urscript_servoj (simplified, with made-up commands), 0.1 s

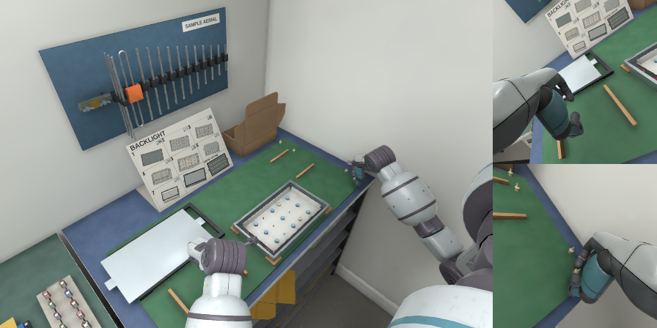R joints 5 20 25 114 0 -86 36, 485 -588 858, 1 0 -100, 58 -82 0, 7, tips 24 38 133, 26 77 134, 9 55 93. L joints 29 39 -29 126 21 -88 43, 574 183 949, 0 -1 -100, -100 1 0, 16, tips 24 -33 133, 26 -84 135, 8 -55 93. Torso joints 551. Base. Camera 162 448 1783, 52 -54 -65, -71 -70 1
right: servoj([0.0818, 0.3537, 0.4417, 1.9981, 0.0069, -1.4957, 0.6321])
right: rq_move(240)
right: set_thumb([0.024, 0.038, 0.133])
right: set_index([0.026, 0.077, 0.134])
right: set_middle([0.009, 0.055, 0.093])
left: servoj([0.5034, 0.6739, -0.5128, 2.2069, 0.3657, -1.5377, 0.7458])
left: rq_move(221)
left: set_thumb([0.024, -0.033, 0.133])
left: set_index([0.026, -0.084, 0.135])
left: set_middle([0.008, -0.055, 0.093])
set_torso([0.551])
set_base([0.000, 0.000, 0.0000])

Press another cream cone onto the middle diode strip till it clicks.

right: servoj([0.0847, 0.3557, 0.4420, 2.0015, 0.0093, -1.5059, 0.6297])
right: rq_move(238)
right: set_index([0.026, 0.078, 0.135])
right: set_middle([0.009, 0.054, 0.092])
left: servoj([0.5053, 0.6738, -0.5121, 2.2087, 0.3658, -1.5392, 0.7458])
left: set_index([0.025, -0.083, 0.135])
left: set_middle([0.008, -0.054, 0.093])
set_base([0.000, 0.000, -0.0001])
